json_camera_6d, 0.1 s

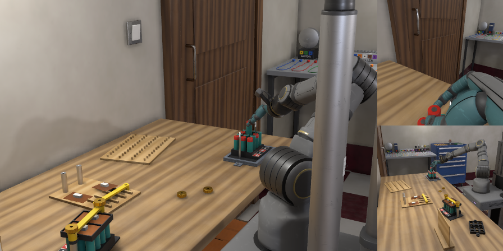R 200 -10 1541, -64 62 45, 28 -35 89, 5, tips 13 28 104, 13 54 105, 5 38 52. Base. Camera 573, -3 -95 -30
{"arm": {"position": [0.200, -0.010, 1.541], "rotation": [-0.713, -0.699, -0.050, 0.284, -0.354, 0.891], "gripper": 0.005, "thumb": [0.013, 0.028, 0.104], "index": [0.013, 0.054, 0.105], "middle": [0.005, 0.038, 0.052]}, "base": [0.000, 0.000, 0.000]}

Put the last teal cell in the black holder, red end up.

{"arm": {"position": [0.201, 0.003, 1.545], "rotation": [-0.714, -0.699, -0.049, 0.284, -0.353, 0.891], "gripper": 0.000, "thumb": [0.014, 0.038, 0.101], "index": [0.015, 0.043, 0.102], "middle": [0.005, 0.038, 0.052]}, "base": [0.000, 0.000, 0.000]}
